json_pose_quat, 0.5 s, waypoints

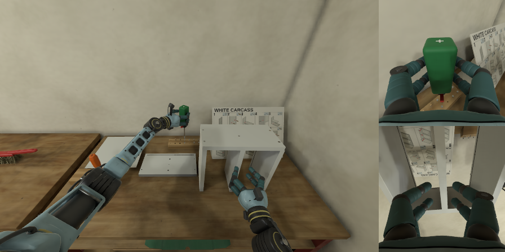R 535 -50 185, 95 32 1, -32 95 6, 37, tips 18 -27 131, 19 27 131, -19 27 131, -19 -26 131. L 793 276 238, 92 -34 -18, -35 -94 -3, 34, tips 20 22 129, 19 -28 131, -19 -27 130, -19 23 130. Base. Head 18 33. Camera 139 29 629, 79 26 -55, 32 -95 0
{"right": {"position": [0.535, -0.050, 0.185], "rotation": [0.697, -0.092, 0.697, 0.138], "gripper": 0.037, "thumb": [0.018, -0.027, 0.131], "index": [0.019, 0.027, 0.131], "middle": [-0.019, 0.027, 0.131], "ring": [-0.019, -0.026, 0.131]}, "left": {"position": [0.793, 0.276, 0.238], "rotation": [0.102, 0.753, -0.145, 0.634], "gripper": 0.034, "thumb": [0.020, 0.022, 0.129], "index": [0.019, -0.028, 0.131], "middle": [-0.019, -0.027, 0.130], "ring": [-0.019, 0.023, 0.130]}, "base": [0.000, 0.000, 0.000], "head": [0.322, 0.579]}

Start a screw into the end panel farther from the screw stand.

{"right": {"rotation": [0.697, -0.092, 0.698, 0.138], "gripper": 0.038, "index": [0.019, 0.028, 0.131], "ring": [-0.019, -0.027, 0.131]}, "left": {"position": [0.794, 0.277, 0.213], "rotation": [0.104, 0.756, -0.144, 0.630], "gripper": 0.019, "thumb": [0.019, -0.017, 0.105], "index": [0.017, 0.030, 0.083], "middle": [-0.021, 0.030, 0.082], "ring": [-0.021, -0.030, 0.086]}}
